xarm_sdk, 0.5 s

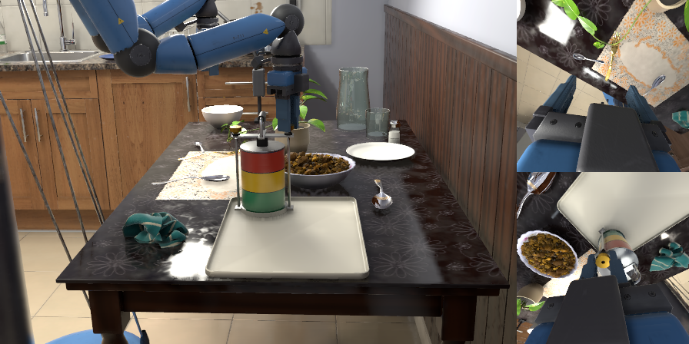R 543 -235 207, 0 -1 -100, -79 -62 0, 26. L 515 343 261, 0 0 -100, 0 -100 0, 94. Base. Camera 45 -1526 525, 30 91 -29, 95 -32 -3
right.set_servo_cartesian([543.4, -234.9, 207.0, 179.8, -0.2, -51.9])
right.set_gripper_position(234)
left.set_servo_cartesian([515.0, 343.4, 260.6, 180.0, 0.0, 0.0])
left.set_gripper_position(850)
base.move(0.0, 0.0, 0.0)

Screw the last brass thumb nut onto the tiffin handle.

right.set_servo_cartesian([543.5, -234.9, 206.6, 179.9, -0.1, -118.3])
right.set_gripper_position(3)
left.set_servo_cartesian([515.0, 343.3, 260.7, 180.0, 0.0, 0.0])
base.move(0.1, 0.0, 0.0)
